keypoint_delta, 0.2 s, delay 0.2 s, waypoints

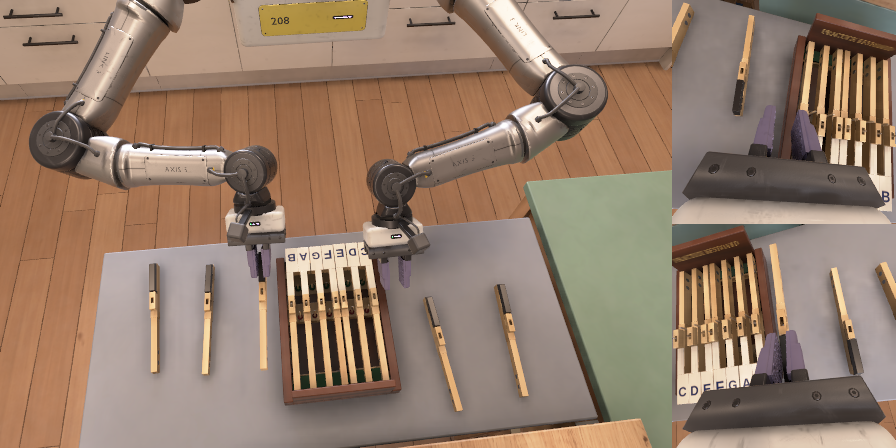R -109 761 314, 6 69 -73, -100 1 -8, 10. L 127 773 300, 9 68 -73, -99 0 -13, 23. Camera 871, 3 88 47, 100 -3 0

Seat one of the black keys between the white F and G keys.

R572491479486500497505500499 L570513467508498498507498502
